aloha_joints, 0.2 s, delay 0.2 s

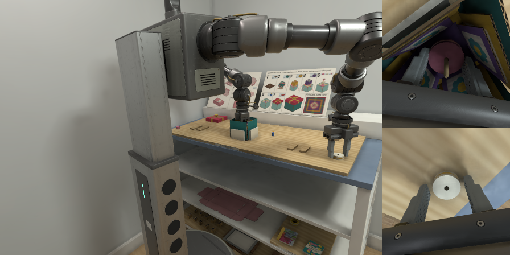R joints 85 53 -122 88 -54 -2 70, 483 -459 35, 0 0 -100, 82 -57 0, 53. L joints 83 -2 -117 85 -62 -6 -41, 475 10 47, 3 -2 -100, -61 -79 0, 51. Torso joints 812. Base. Camera -465 -725 416, 59 76 -27, 78 -62 -8
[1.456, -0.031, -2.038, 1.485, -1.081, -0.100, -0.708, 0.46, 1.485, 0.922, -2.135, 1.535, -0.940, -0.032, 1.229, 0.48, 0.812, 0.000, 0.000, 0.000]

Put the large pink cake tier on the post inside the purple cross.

[1.457, -0.032, -2.037, 1.485, -1.082, -0.099, -0.709, 0.60, 1.485, 0.922, -2.135, 1.534, -0.940, -0.031, 1.228, 0.24, 0.811, 0.000, 0.000, 0.000]
